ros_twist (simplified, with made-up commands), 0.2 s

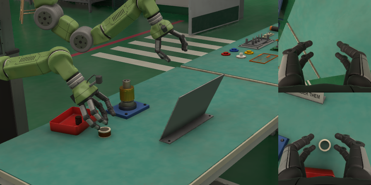R 570 -24 61, 56 20 -80, 33 -94 0, 55, tips 19 -36 146, 18 35 146, -18 35 146, -18 -36 146. L 547 449 177, 43 24 -87, -56 -68 -47, 64, tips 19 40 147, 18 -40 146, -18 -41 147, -18 40 146. Base. Camera 1563 -1090 700, -58 74 -35, 79 61 -3

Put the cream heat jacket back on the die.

right_twist: {linear: {x: 0.014, y: 0.006, z: -0.038}, angular: {x: 0.00, y: 0.00, z: 0.00}}
right_gripper: {position: 0.052}
right_thumb: {thumb_x: 0.000, thumb_y: 0.013, thumb_z: 0.001}
right_index: {index_x: 0.000, index_y: -0.012, index_z: 0.000}
right_middle: {middle_x: 0.000, middle_y: -0.017, middle_z: 0.000}
right_ring: {ring_x: 0.000, ring_y: 0.018, ring_z: 0.000}
left_twist: {linear: {x: 0.000, y: 0.000, z: 0.000}, angular: {x: 0.00, y: 0.00, z: 0.00}}
left_gripper: {position: 0.065}
left_thumb: {thumb_x: 0.000, thumb_y: 0.000, thumb_z: 0.000}
left_index: {index_x: 0.000, index_y: 0.000, index_z: 0.000}
left_middle: {middle_x: 0.000, middle_y: 0.000, middle_z: 0.000}
left_ring: {ring_x: 0.000, ring_y: 0.000, ring_z: 0.000}
cmd_vel: {linear: {x: 0.000, y: 0.000}, angular: {z: 0.00}}
